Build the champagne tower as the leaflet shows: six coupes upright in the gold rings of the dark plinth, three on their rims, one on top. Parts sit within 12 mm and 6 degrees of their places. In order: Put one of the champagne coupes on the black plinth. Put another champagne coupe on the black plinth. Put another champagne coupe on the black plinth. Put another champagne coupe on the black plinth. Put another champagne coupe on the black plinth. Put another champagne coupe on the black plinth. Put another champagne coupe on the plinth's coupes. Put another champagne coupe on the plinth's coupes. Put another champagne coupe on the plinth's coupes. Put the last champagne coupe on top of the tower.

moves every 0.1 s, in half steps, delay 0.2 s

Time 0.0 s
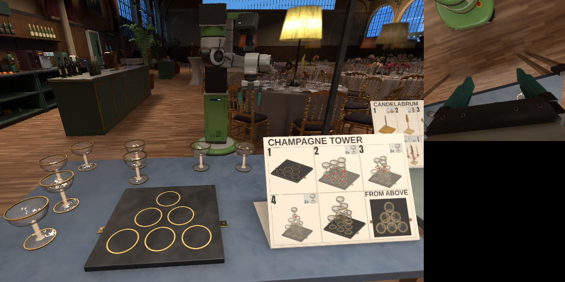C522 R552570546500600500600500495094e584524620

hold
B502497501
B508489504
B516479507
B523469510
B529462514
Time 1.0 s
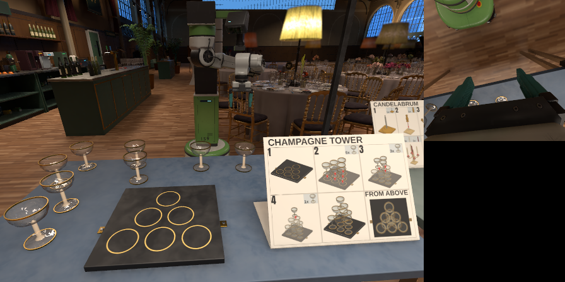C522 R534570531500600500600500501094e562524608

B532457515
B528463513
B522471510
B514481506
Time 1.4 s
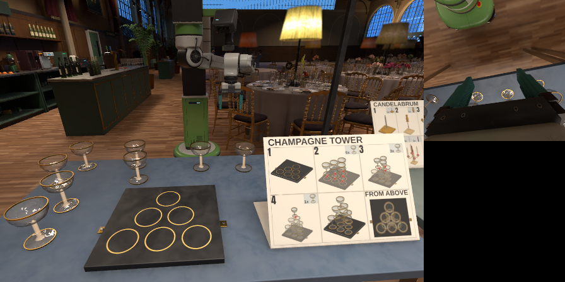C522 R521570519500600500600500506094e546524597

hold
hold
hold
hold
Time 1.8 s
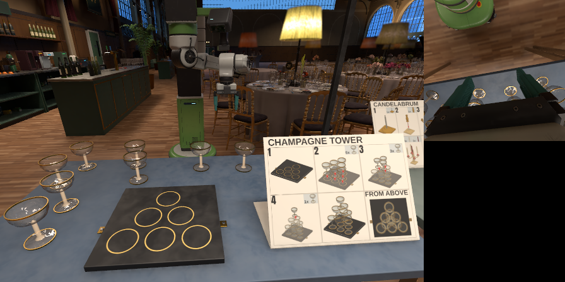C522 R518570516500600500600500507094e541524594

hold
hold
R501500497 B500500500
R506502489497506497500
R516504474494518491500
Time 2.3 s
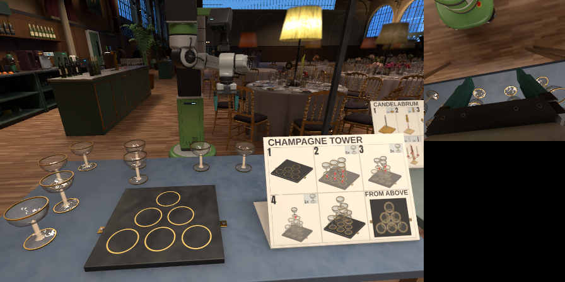C522 R518570516500600500600500507094e541524594

R528506457490530485500e516492474
R537508436485540478500e520486464
R544506418482552471500
R549502403481562464500
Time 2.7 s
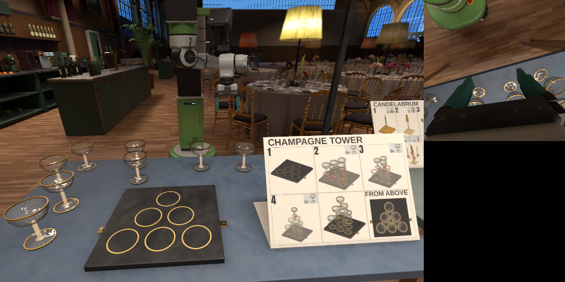C522 R522571509507600494599492492094e544523589

R550496389483570457500
R549488379485574452500
R542480373485576448500e527484433
R533472373487576445500e521490435
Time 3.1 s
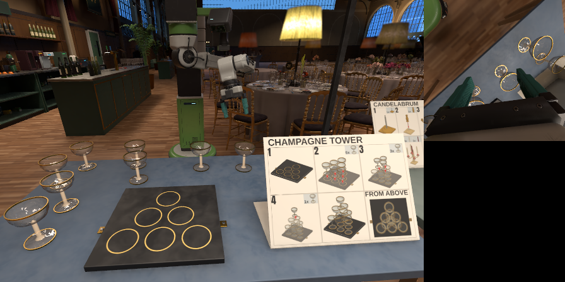C522 R532571488526593475580465452094e550520577

R524466376488572442500e519490439
R515462386490566444500e516486442
R506464403493556449500e512490450
R498468421495546457500e510494460
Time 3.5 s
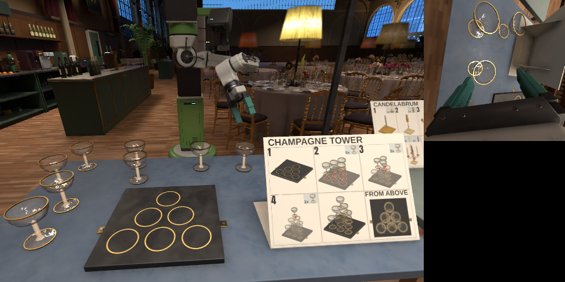C522 R538566462539577450527438426094e554517564

R496474441496534467500e506494472
R496482463496522480500e501496482
R498492484498510490500e502500495
Re499504498
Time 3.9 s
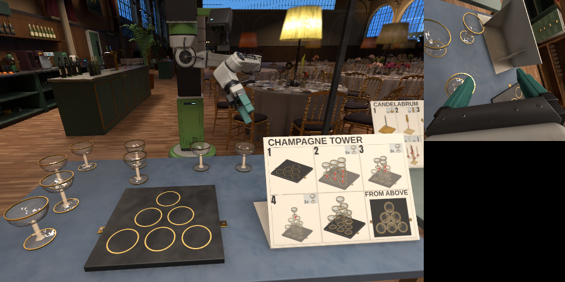C522 R538560447541564435487434426094e556515557

hold
R500498500
hold
hold
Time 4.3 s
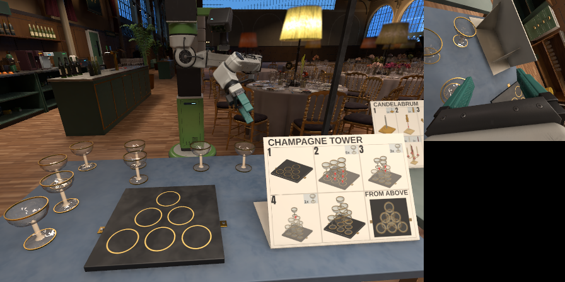C522 R538559446541562434483434427094e556516556

R500502496500506494500
R502508484500516483500e499506498
R502516473503528469500e500510496
R500522463504540455500e500514496
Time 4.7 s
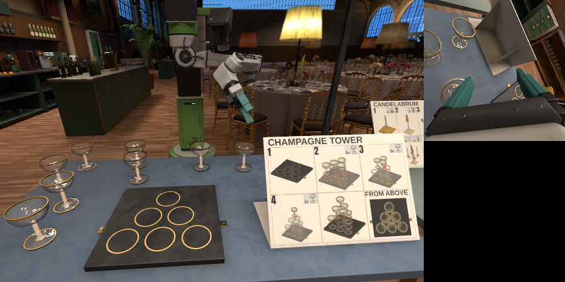C522 R538560445541560432476435428094e556516556

R496526458505550442500e498520494
R489530457504556434500e498520494
R481532463505558431500e496520495
R473534470505554431500e497522497
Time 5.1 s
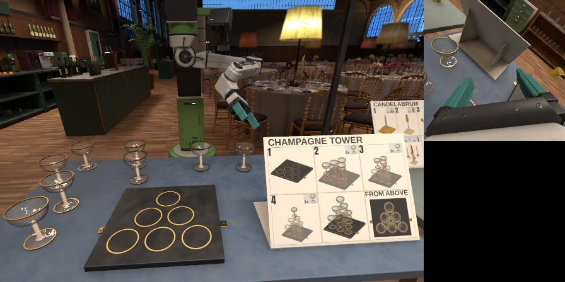C522 R537566436537547420432455442094e555519555

R471532477505548438500e499516496
R473526485504538451500e499512496
R482516492503524469500e500506500
R490508497501512487500
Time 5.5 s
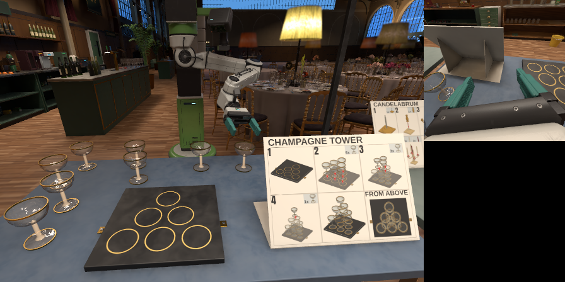C522 R532572431525535410405494471094e555523554

hold
hold
R500504517500500500460
R502510536500500500460
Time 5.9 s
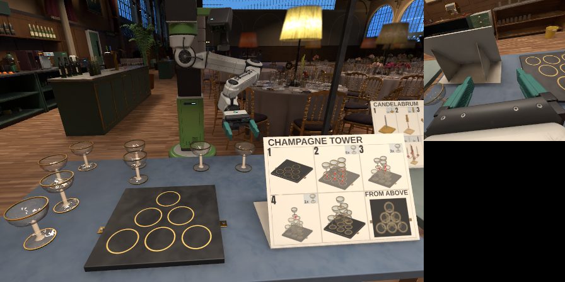C522 R531573431523534409403500476094e555523554

R504518559500502500460
R506522575
R508528589500502500460
R507532598498502501468
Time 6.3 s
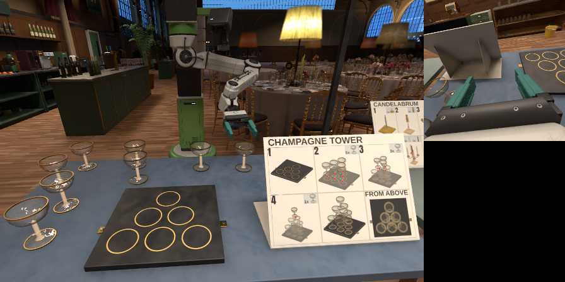C522 R532576442522534409403500477078e553524566

R507532603
R506534601e444512613
R502542592e439520600
R496550577501498502500e437532584
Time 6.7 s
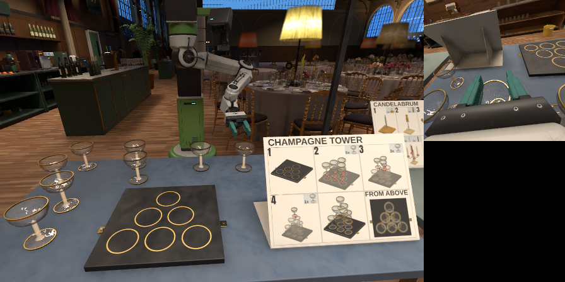C522 R533583463521534408403500477046e544526589

R493564557
R493576535500498500500
R495576515
R500566500502498499500
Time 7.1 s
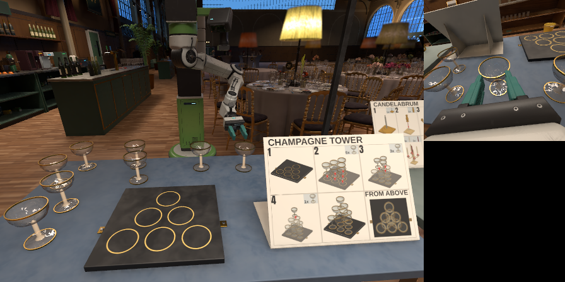C522 R532596475522534408403499476046e531536603

R501550493
R501534493
R500518496
hold
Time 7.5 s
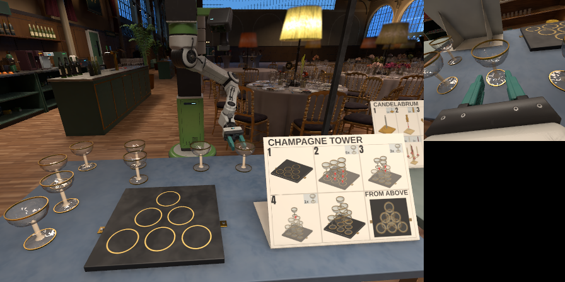C522 R532607474523534409403500476046e527545602

R500500500
hold
hold
R505506485
R508512467
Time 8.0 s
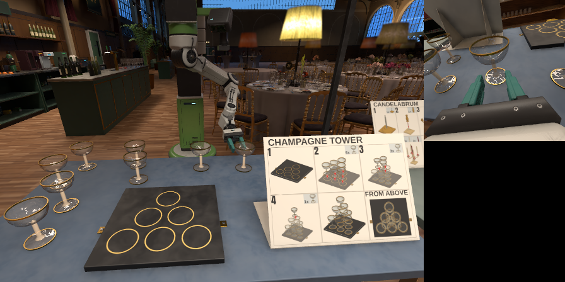C522 R532608474523534409403500476046e527546601

R512518450
R514520445
R516520442
R513518447500500500490
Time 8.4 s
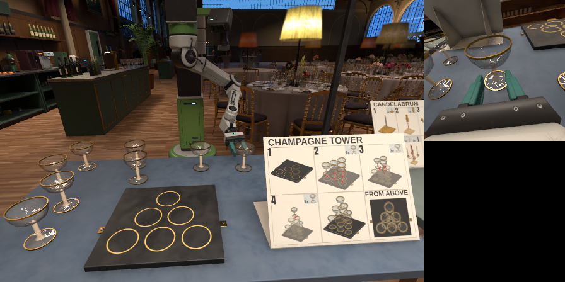C522 R535612465523534409403500476046e532550592

R512516454
R509514464500500500481
R507510474e501516476
R505506481
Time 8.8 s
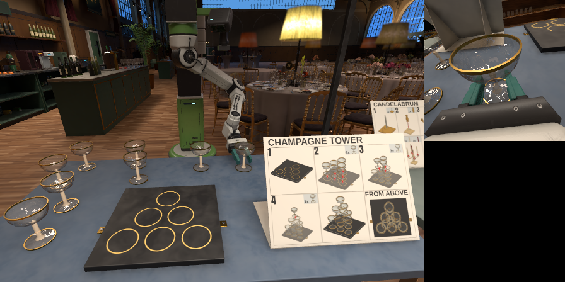C522 R537615455523534409403500476046e535553582

R503502490
hold
R500500500
R500500500500500500473
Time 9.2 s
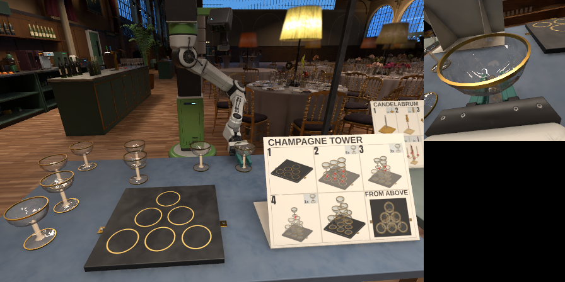C522 R538616453523534409403500476027e535555580

hold
hold
hold
hold
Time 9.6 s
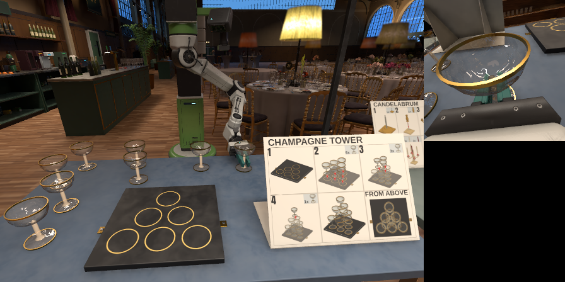C522 R538616453523534409403500476015e535555580

hold
R500482500
R499464498
R496448491
R489442478
R477446453500502500500
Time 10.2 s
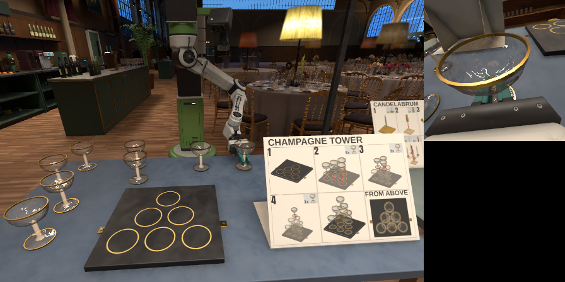C522 R538612452523534409403500476015e538550579

R468456431
R461468414500502500500
R456474408499504498500e518510405
R453478405
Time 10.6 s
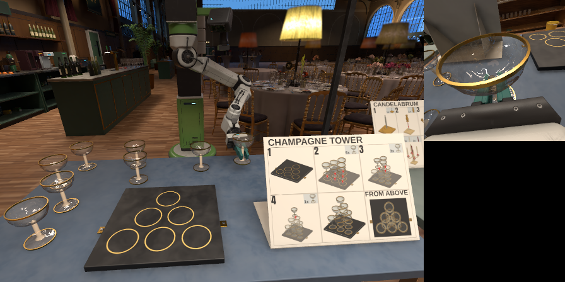C522 R533602441522534409403500477015e546546565

R451478405498502501500
R449480406
R448482409
R446484408
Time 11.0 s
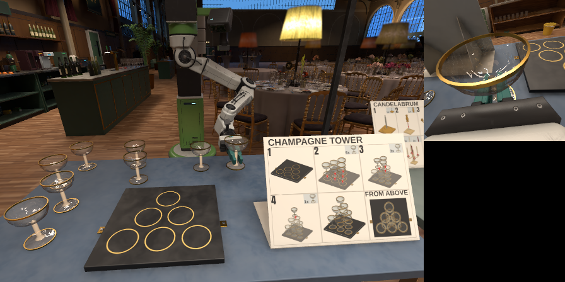C522 R523597422520534408402500479015e547548544

R444486408
R443492411
R441498412500498500500e459520404
R441508412
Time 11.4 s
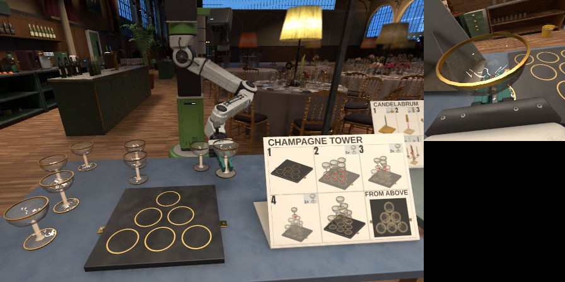C522 R512594402520534408402500479015e542550522

R442514414499498498500
R444520419499498498500
R446524425
R453524437500498500500
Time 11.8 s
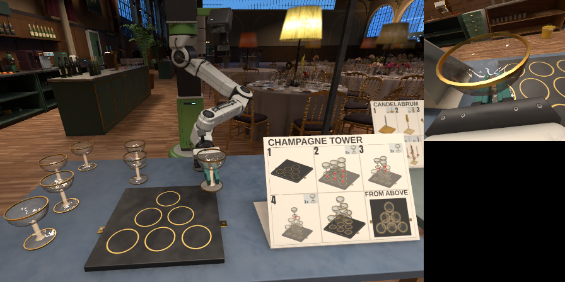C522 R499596384522534408403500477015e531554503

R462520448
R472514464
R483510474
R490506487
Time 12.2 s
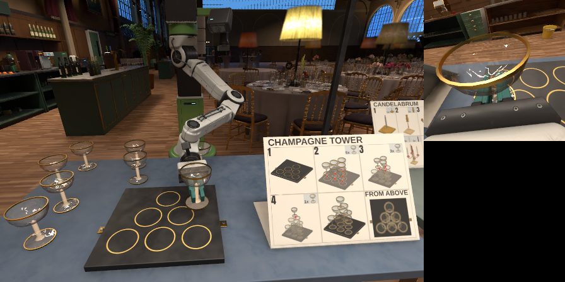C522 R490601371523534409403500476015e520556491

hold
hold
hold
hold
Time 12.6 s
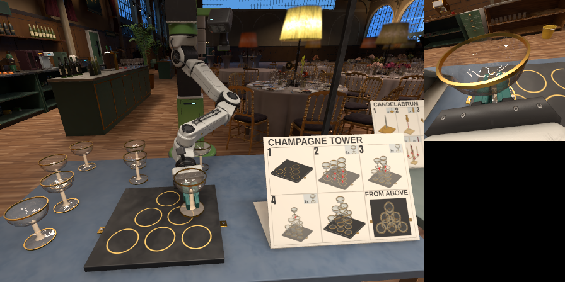C522 R488603368523534409403500476015e518556489

R506502483
R509504464
R513506452
R513508452
R514510454
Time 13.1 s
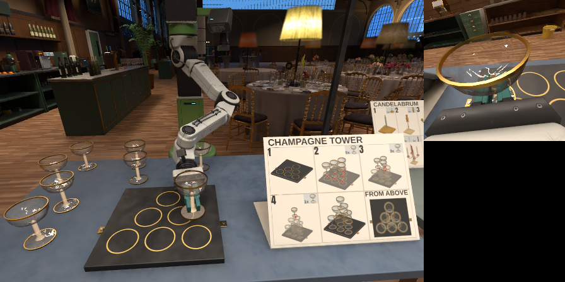C522 R489603363523534409403500476015e515554485

R511512459
R508516467
R506520476
R504522488
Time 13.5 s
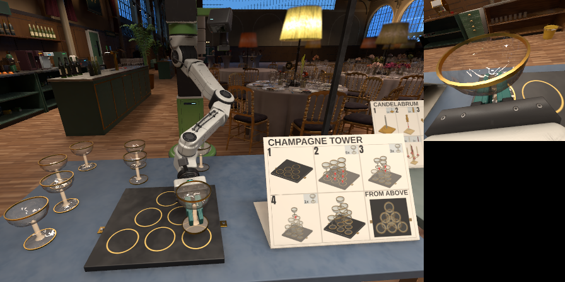C522 R492606354523534409403500476015e508552478

R502520495
R502516499
R500510500500500500517
R500504500
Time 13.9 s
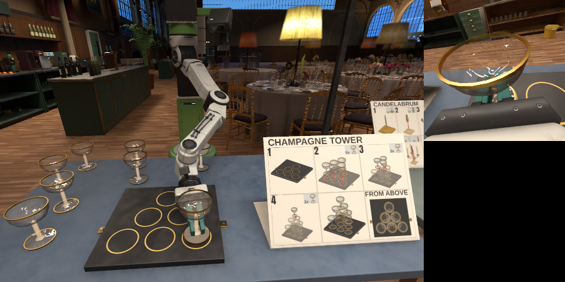C522 R493611351523534409403500476015e504553477

hold
hold
hold
hold
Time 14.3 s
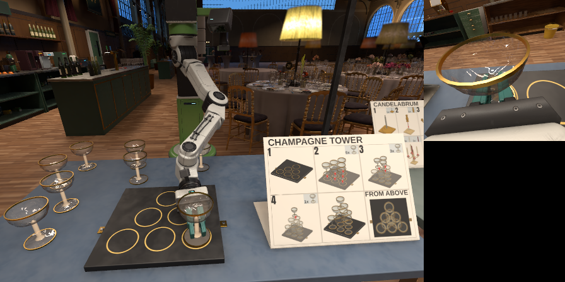C522 R493612351523534409403500476028e504553476

hold
hold
R496494517500500500514
R491486536
R486478557
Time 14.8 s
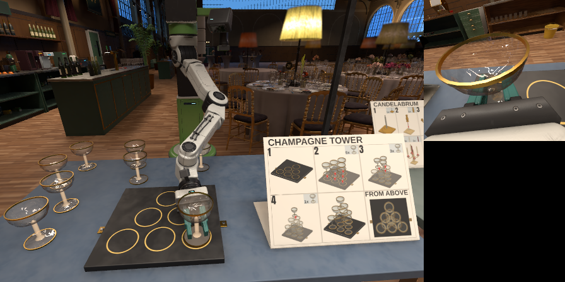C522 R492611352522534409403500476032e505554477

R481472572
R475468588
R470466596
R461472597500502500500
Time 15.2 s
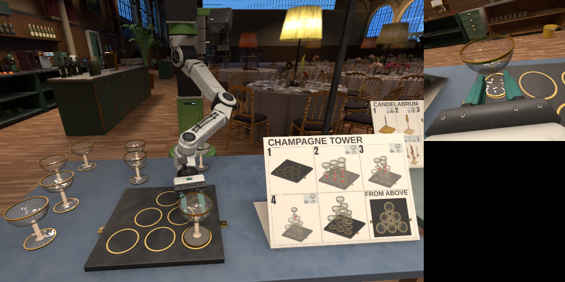C522 R488606367522534409403500476046e516557489

R450482596500506500500
R440490593500510500500
R435494591500510500500
R433498590500512500500
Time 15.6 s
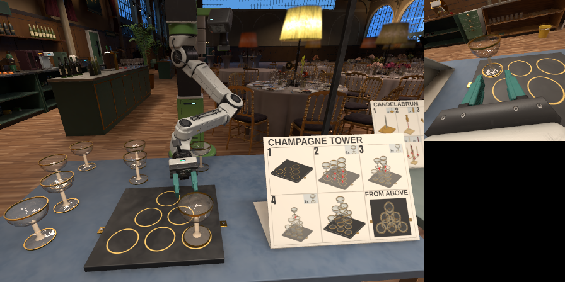C522 R479602387519534408402500480046e524561501

R433502590500514500500
R435504591499518498500
R436506593500520500500e513512549
R442506597500524500500e520504550
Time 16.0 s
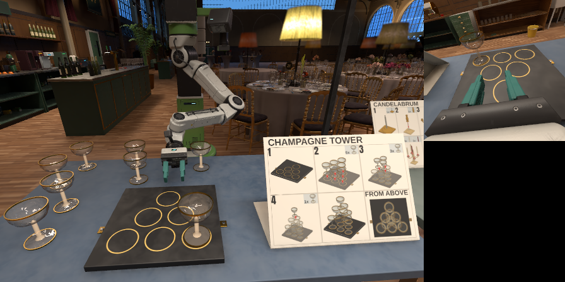C522 R465602406509534406400500490046e527565511

R445508600500528500500
R451508599500532500500
R459508596500536500500
R466508587500538500500
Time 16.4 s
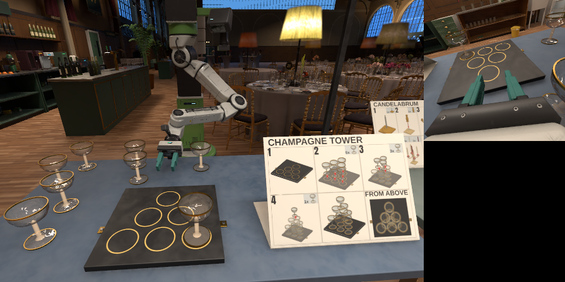C522 R454603427491534406400500510046e532563520

R471508578500540500500e541456531
R473508571500540500500
R477508565500540500500
R476506559500540500500
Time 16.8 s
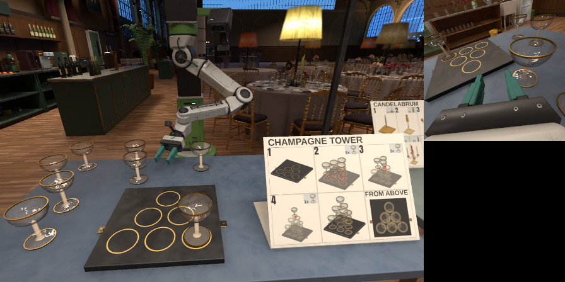C522 R447605444466534412407500536046e541555527

R477506556500540500500
R476506553500540500500
R473506552502538499500
R468506549502538499500
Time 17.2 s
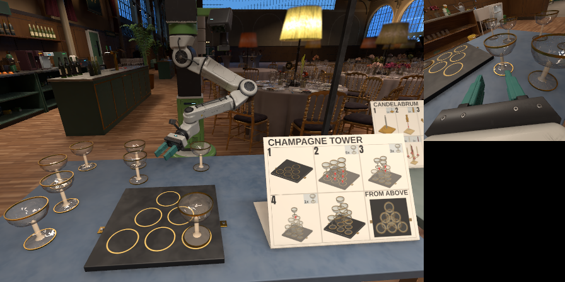C522 R443606456443534425421500561046e546546528

R464506549500538500500
R462506545500538500500
R460504540500536500500
R461504531500532500500
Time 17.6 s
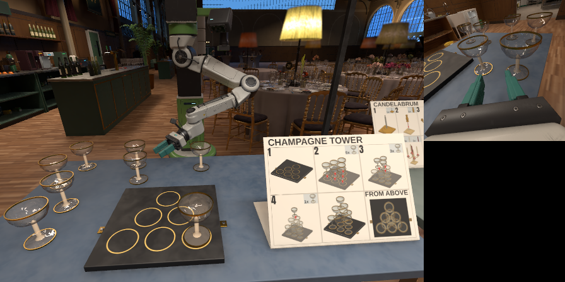C522 R436607466425534443440500580046e547541524

R464504523500526500500
R472502516500518500500
R478500509500512500500
R487500505500508500500
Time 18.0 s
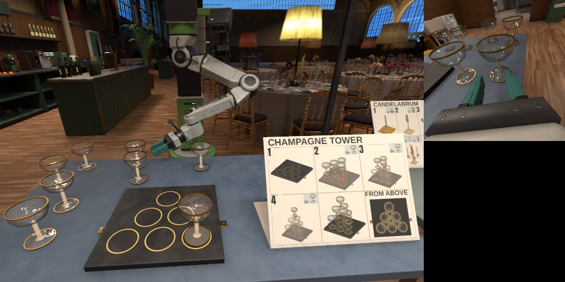C522 R428608471416534459456500590046e545540517

hold
hold
R486504493
R470512484
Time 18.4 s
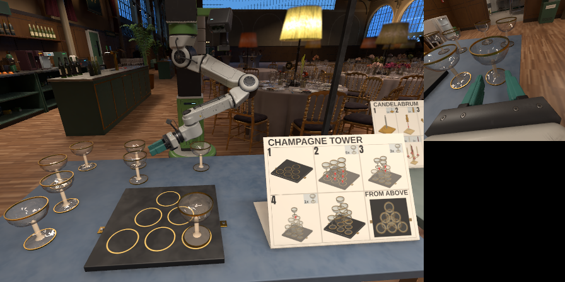C522 R427608472414534462459500591046e545540515

R452518478
R445520477
R447520476
R452518478500500500490
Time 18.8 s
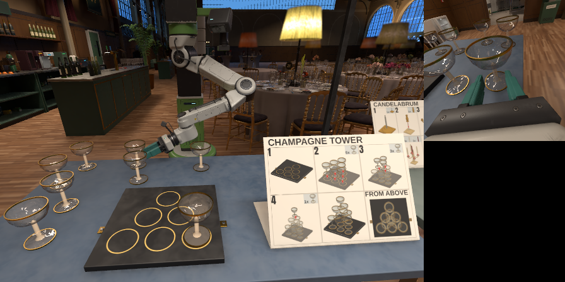C522 R418611468414534462459500591046e538545505

R458516482
R466514486500500500481
R474510489
R481506490
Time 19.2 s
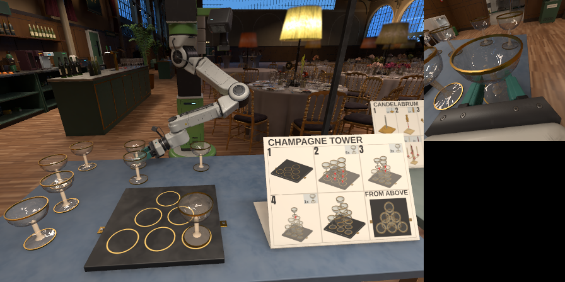C522 R409615464414534462460500591038e531549497

R490502496
R497502499
hold
R500500500500498500473
